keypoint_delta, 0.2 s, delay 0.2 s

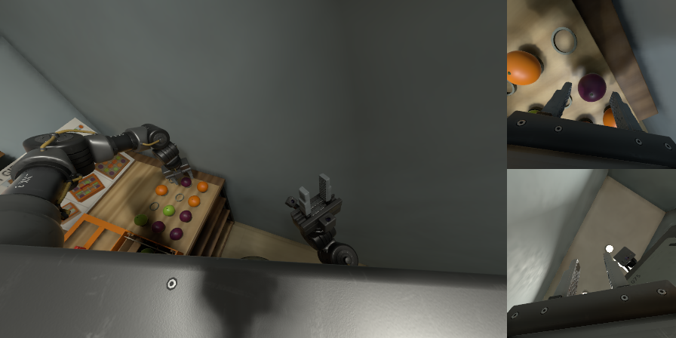R 122 301 158, -29 -94 19, -84 15 -51, 40. L -342 718 422, 0 100 0, 89 0 45, 64. Base. Camera 782, 0 83 56, 100 0 0

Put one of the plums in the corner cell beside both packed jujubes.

R500500500 L500517499499500501499500501 B500500500
